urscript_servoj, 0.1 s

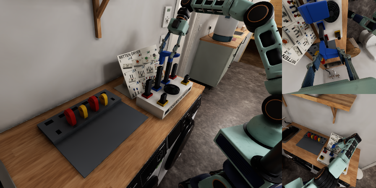R joints 5 43 33 56 9 94 -102, 542 238 334, -30 43 -85, -83 -56 0, 61. Torso joints 425. Base. Camera -175 634 604, 76 -29 -58, -29 -95 9
servoj([0.0870, 0.7454, 0.5820, 0.9755, 0.1606, 1.6374, -1.7793])
rq_move(142)
set_torso([0.425])
set_base([0.000, 0.000, 0.0000])

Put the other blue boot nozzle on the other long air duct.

servoj([0.0852, 0.7477, 0.5792, 0.9876, 0.1497, 1.6215, -1.7933])
rq_move(160)
set_base([0.000, 0.000, 0.0001])
